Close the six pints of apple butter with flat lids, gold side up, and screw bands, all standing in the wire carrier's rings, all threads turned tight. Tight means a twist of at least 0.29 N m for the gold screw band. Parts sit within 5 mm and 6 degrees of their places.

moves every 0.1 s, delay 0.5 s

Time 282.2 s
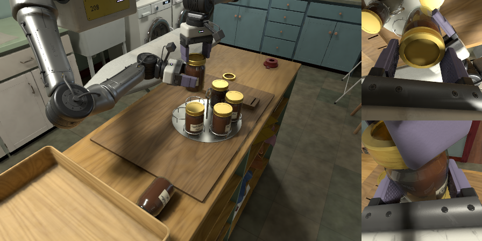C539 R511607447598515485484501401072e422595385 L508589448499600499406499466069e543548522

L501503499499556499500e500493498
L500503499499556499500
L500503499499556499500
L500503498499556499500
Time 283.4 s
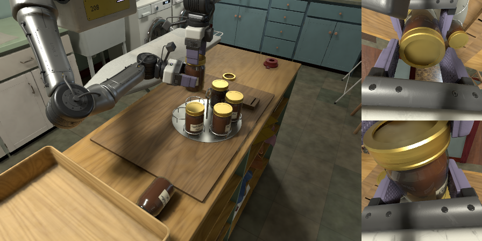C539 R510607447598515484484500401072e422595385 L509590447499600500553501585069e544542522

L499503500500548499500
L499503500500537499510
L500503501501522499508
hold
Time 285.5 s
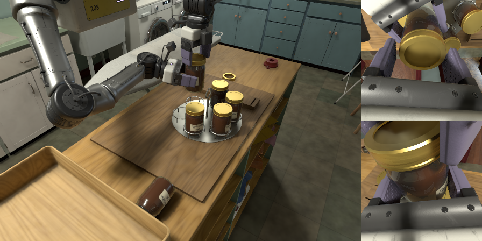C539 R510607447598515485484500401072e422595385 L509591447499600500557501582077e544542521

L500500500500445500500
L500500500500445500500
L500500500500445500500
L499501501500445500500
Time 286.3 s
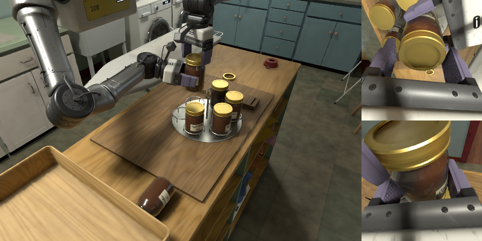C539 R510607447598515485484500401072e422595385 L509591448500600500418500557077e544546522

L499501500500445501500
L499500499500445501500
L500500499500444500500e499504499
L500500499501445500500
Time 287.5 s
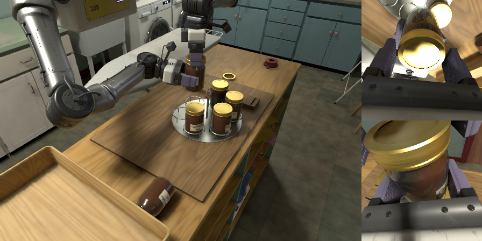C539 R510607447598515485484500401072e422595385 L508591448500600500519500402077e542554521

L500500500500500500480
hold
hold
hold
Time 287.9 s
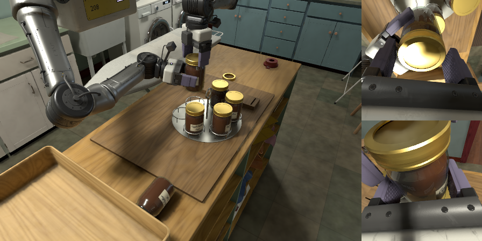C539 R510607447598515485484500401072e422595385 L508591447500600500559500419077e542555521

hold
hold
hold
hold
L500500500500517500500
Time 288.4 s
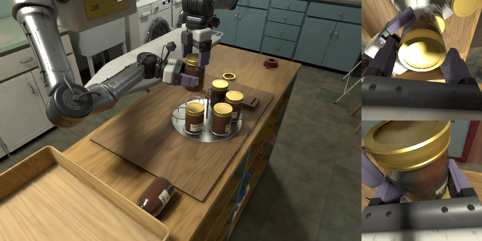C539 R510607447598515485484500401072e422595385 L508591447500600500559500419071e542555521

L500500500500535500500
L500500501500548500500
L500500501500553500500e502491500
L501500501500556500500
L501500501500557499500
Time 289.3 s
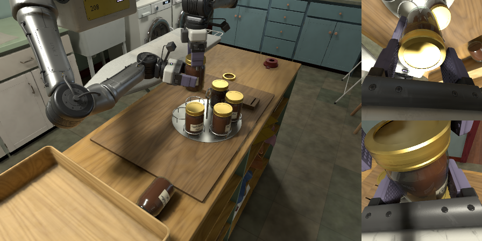C539 R510607447598515485484500401072e422595385 L508592448499600499492499400070e543552522

L501500500500557499500
R500499500498499501500 L502501500500557499500
L502500500500557498500
L502500499500557498500e501490498
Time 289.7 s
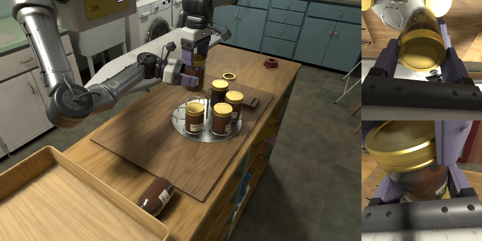C539 R511607447598515485484501401072e422595385 L508592448499600499422498437070e543549522

L501500499499557498500
L501500499499557499500
R500499500500500501500 L500500498499557499500
L500500498499556499500
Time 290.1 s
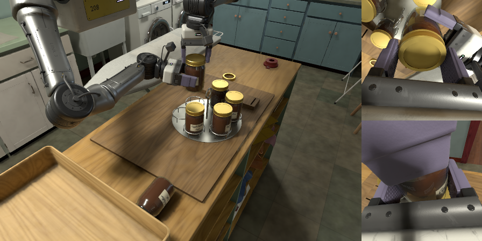C539 R510607447598515485485500401072e422595385 L508592448498600499400498503070e543548523

L500500498499557499500
L500500499499557499500e500493498
L500500499499557499500
L500500499499557500500
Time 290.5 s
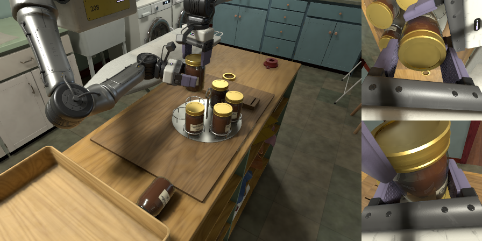C539 R510607447598515485485499401072e422595385 L509592448499600500442499581070e544545522

L499500499500557500500
L499500499500557500500
L499500500500557500500e500493498
L500500500500556500500
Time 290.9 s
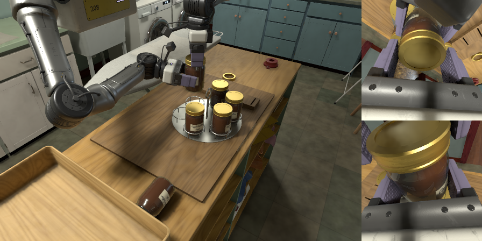C539 R510606447598515485485499401072e422595385 L509592448500600500519500598070e544543521

R500499502500495500500 L500500500500547499500
L500500500500534499500
R500499501 L500500500500520499500
hold
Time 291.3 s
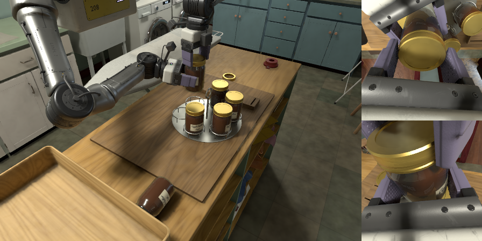C539 R510607447597515483483500401072e422596386 L508592447499600499583501555070e544541521

R501498501500496500500
hold
hold
R500499500 L500500500500509499500
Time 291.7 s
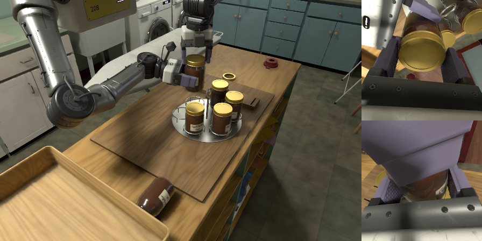C539 R510607447597515483483500401072e422596386 L508592447499600499600501504071e544541521

L500500500500514499500
L500500500500512500500
L500500500
R501499500500499500500
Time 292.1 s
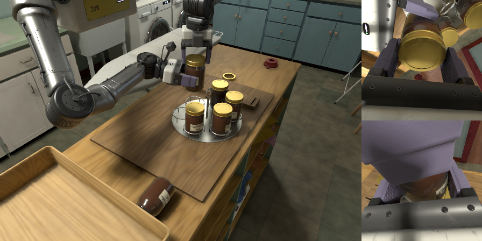C539 R510607447598515485485500401072e422595385 L508592447499600499600501501070e544540521

hold
L500500500501503499500
L500500500501509500500
L500500500501514500500
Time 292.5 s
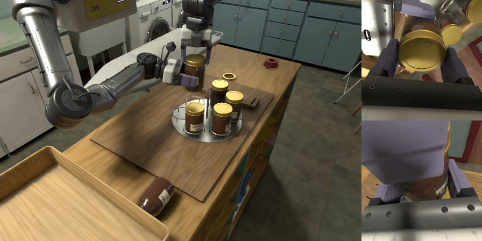C539 R510607447598516485485500401072e422595385 L508592447499600499599501489069e544540521

L500500501500512500500
R500498502500495500500 L500500500500508499500
hold
R500499502500493500500
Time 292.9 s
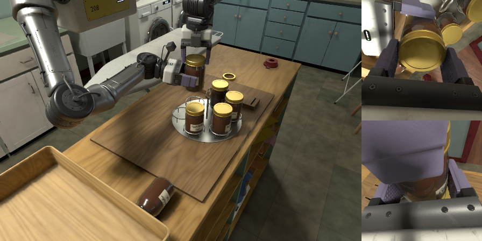C539 R510607447598515484484500401072e422595385 L508592447499600500599501486069e544540521

L500500500
R500499502500493500500
hold
R501498501
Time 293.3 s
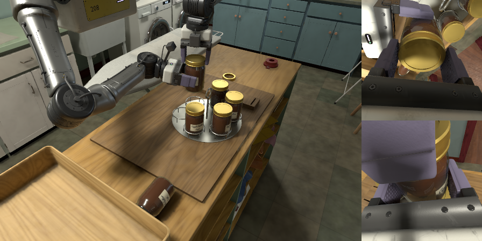C539 R510607447597515482482500402072e422596386 L508592447499600500598501480069e544540521

R501499501500499500516
hold
hold
hold
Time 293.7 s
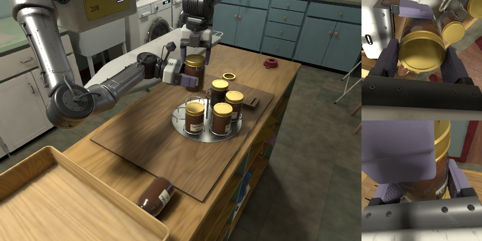C539 R510607447597516484484500401072e422596385 L508592447499600500598501480069e544540521

hold
hold
R499501500
R495501500 L504498499500498500500
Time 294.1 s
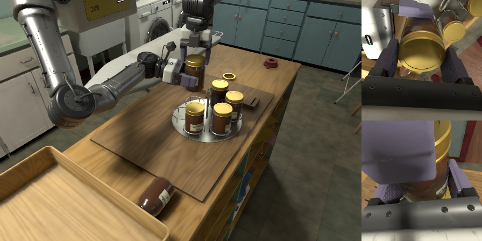C539 R511606448597515483483500402082e422596386 L508593447500600500597500475069e544540521

R489500501 L509498498500496500500
R481500498 L518498497500491500500
R475500491 L524497496500487500500
R475501478 L525498497500484500500
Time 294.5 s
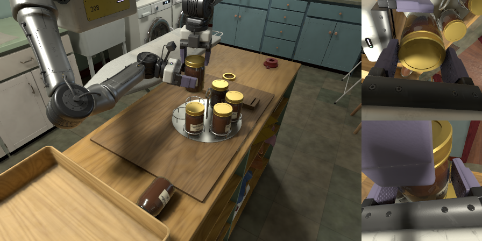C539 R510606447598515485484500401088e422595385 L508593447500600500597500475069e544540521

R479500464e467481474 L519498500500482500500
R485500451e464473469 L504498505500481500500
R489499444e461469469 L487497510500481500500
R490500441e460469473 L472501514500482500500
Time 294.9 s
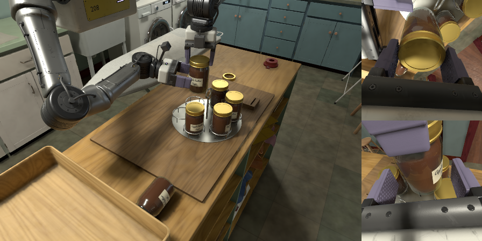C539 R503606446598516485485500401088e416596383 L514593446500600500599500486069e544541522

R491499442e461469478 L465504517500482500500
R492500445e465473483 L468513515500481500500
R492500452e470477488 L474523512501481500500
R494500465e479483492 L481534509501481500500
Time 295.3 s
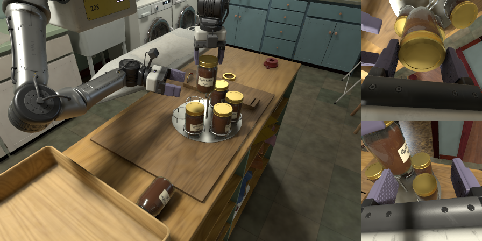C539 R496607428598516485485500401088e401586371 L517593448500600500599500513069e545541525

R497500478 L485539507500481500500
R499501491 L489541506500481500500
R500500497 L491538505500482500500
L494532503501483500500
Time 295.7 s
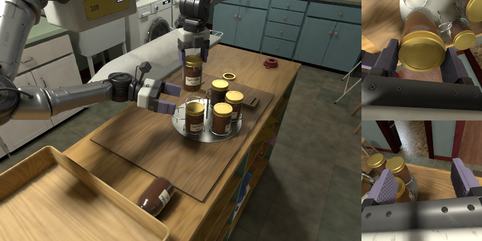C539 R493607406598516485485500401088e387575364 L504599454500600500592500539069e544545525

L497525502500485500500
L499516501500489500500e498507500
L500509501500494500500e499503500
L501502499500497500500
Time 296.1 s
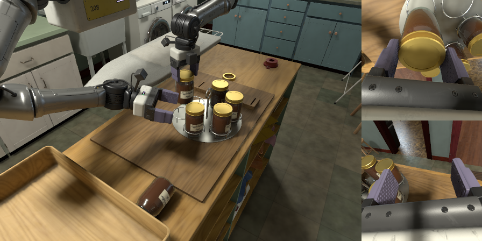C539 R492607400598516485485500401088e383572363 L499616457500600500578500562069e542557525

hold
hold
hold
hold
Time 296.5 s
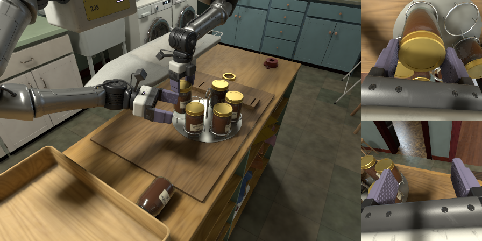C539 R492607400598516485485500401088e383572363 L498624457500600500568500574069e541562525

hold
L500496500
hold
hold
L501498500
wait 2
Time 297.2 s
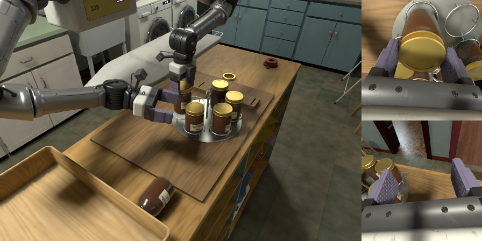C539 R492607400598516485485500401088e384572363 L498624457500600500566500575069e541562525

L500501500
L500504500
L500510500
L500514500
L500516500
L500514500
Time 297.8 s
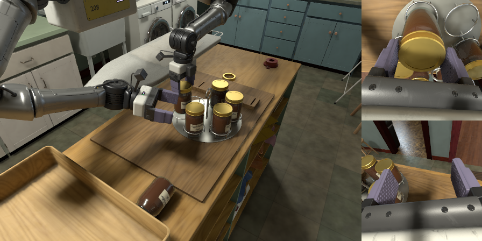C539 R492607400598516485485500401088e384572363 L498624457500600500566500575069e541562525

L500509500
L500504500
L501501499
hold
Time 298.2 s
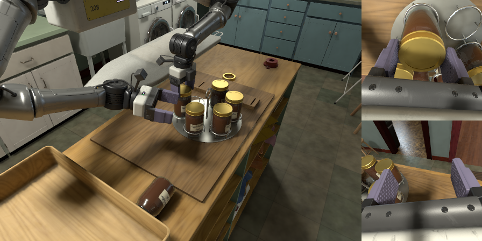C539 R492607400598516485485500401088e384572363 L498629457500600500566500575069e540565525

L501499500500500500500
hold
L500499500500500500510
L500499500
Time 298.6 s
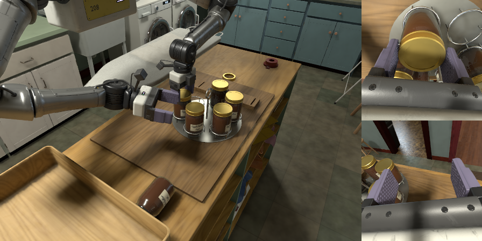C539 R492607400598516485485500401088e384572363 L498633457500600500566500575069e539567525

hold
hold
hold
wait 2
R500501499502500500500 L500495500
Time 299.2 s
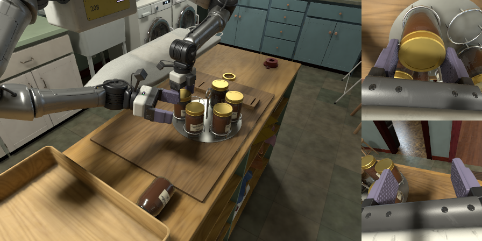C539 R492607400598516485485500401088e384572363 L498633457500600500566499575077e539567525

R499502497504501501500 L500488501
R498504494508501503500 L500476501500497500500
R497506491512502505500 L500468504500493500500
R496508488515503506500 L502470513500487500500
R495509488517503507500 L503479526500483500500
R495509488518504508500 L504495540500481500500
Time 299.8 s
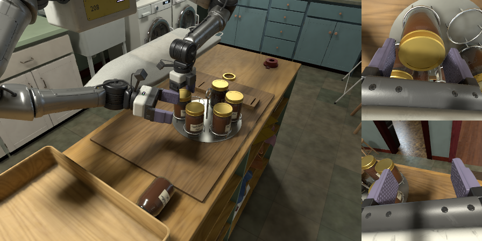C539 R492607399598516485484502401088e383572363 L498632457500600500566499575079e539566525

R495509487518505508500 L504508550500480500500
R495510487518505508500 L505516555500479500500
R494510488518506508500 L505517557500479500500
R495509487517507508500 L505517557501480500500
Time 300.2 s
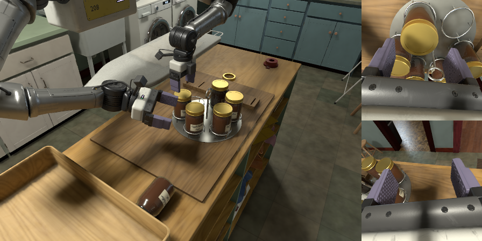C539 R490610395596526485480518404088e380569362 L498620461500600500556500583079e542561530

R495510487517507508500 L505517557501480501500
R495509487516508508500 L505517556500480500500
R494509487516508508500 L505518557500479500500
R494509487516509508500 L505518556500479500500
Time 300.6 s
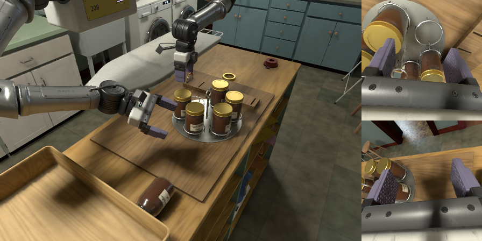C539 R488614390591540488471539413088e378565360 L500623481501600500530500595079e542564553

R494510487516509508500 L505518554500480500500
R495509487515510508500 L504518545500482500500
R495509487515510509500 L504517535500483500500
R494509487514511509500 L503514520500487500500
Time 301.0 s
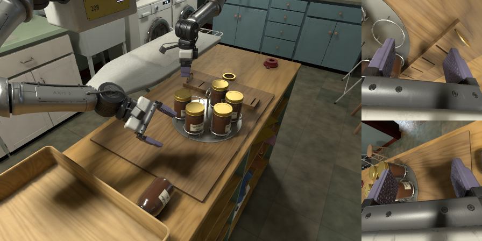C539 R486617385584553489457555428088e378562359 L502630505500600500501500600079e536564579

R494509486514511509500 L501510509500489500500
R494509487514512509500 L500506502500479500500
R495508486513512509500 L500502500500464500500e499502500
R494509488512512509500 L500500500501451500500
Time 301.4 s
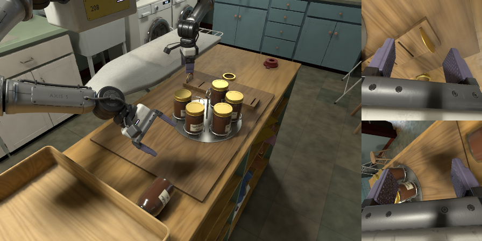C539 R484621379576564492442563449088e378558358 L504638526500600500473500596079e527560598

R494509488512513509500 L500499500500445500500
R494509487512513509500e507493498 L500500500500443500500
R494509487511514509500 L500500500500443500500
R495508487510514509500 L500500499500443500500
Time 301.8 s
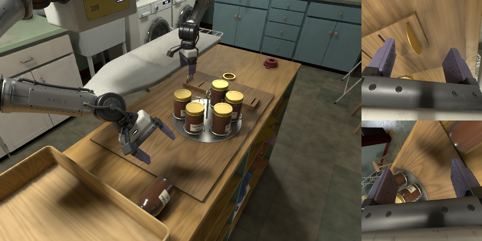C539 R481625374566575494427563473088e380555357 L504642529500600500448500586079e525560600

R494509487510514510500 L500500500500443500500
R493508487510514510500 L500500500500442500500
R494508487509515510500 L500500500500444500500e498502502
R494508488509515510500 L500500500500454500500
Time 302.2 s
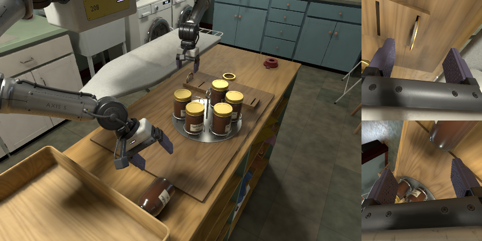C539 R479629369555583497417555498088e382553357 L504642530500600500403500525079e524562602

R494508488508515510500 L501500500500466500500
R494507488506514509500 L500500500500481500500
R495506490505512508500
R497505493504509506500
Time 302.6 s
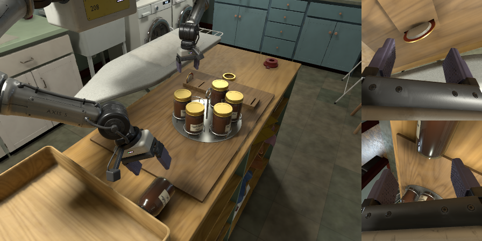C539 R476632363543591499412542523088e385553356 L504642529500600500416500446079e522564603

R498503496502506503500
hold
R499501499
hold
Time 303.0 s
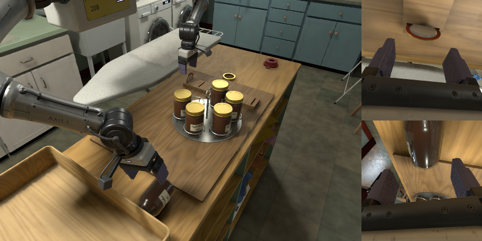C539 R474636358530595502414526545088e388554357 L504642529500600500445500416079e521565603

R500500500
hold
hold
L500501500
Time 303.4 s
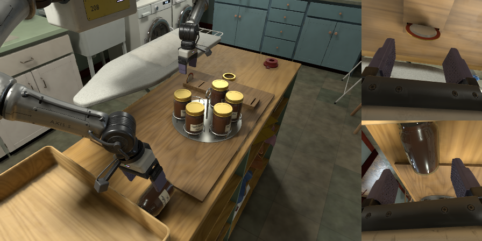C539 R473637357526596502417521551088e389554357 L504642529500600500445500416079e521565603

L500502500
hold
hold
hold
R501505500
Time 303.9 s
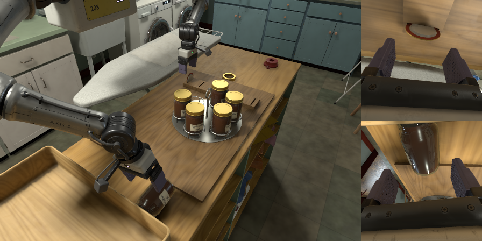C539 R473637357526596502417522551088e389554357 L504642529500600500445500417079e521565603

R503511500 L500501500
R506521501501500501500 L500504501
R508528501e517513504 L500509500
R509533501e520515505 L500516500
R508533501 L500523500
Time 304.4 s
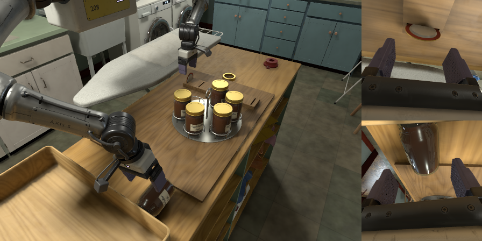C539 R473637357526596502417522551088e389554357 L504642529500600500445500417079e521565603

R507526501 L500524500
R504519501 L500520500
R503510499 L501513500
R502506500 L500507500
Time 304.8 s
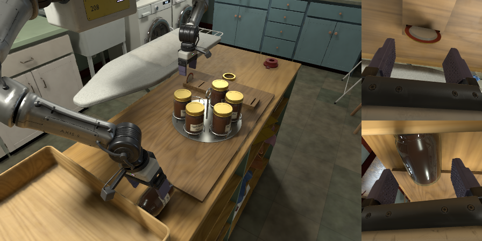C539 R476648357525597503417520551088e395560358 L504646529500600500445500417079e521567602

hold
R500501500
R499500499500501500472 L500500500500500500472
hold
